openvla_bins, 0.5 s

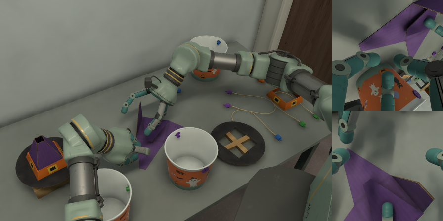R -72 34 979, -57 81 14, -32 -37 87, 110, tips 0 -63 147, 55 32 147, -54 31 147. L -76 112 902, 47 24 85, -28 -87 40, 21, tips 0 18 147, 18 -10 147, -15 -9 146. Base. Camera 1594, 2 -70 -72

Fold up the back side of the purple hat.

130 109 120 128 128 128 205 128 128 128 128 128 128 127 129 128 128 128 128 128 128 128 37 128 128 128 128 128 128 128 128 128 128 128 128
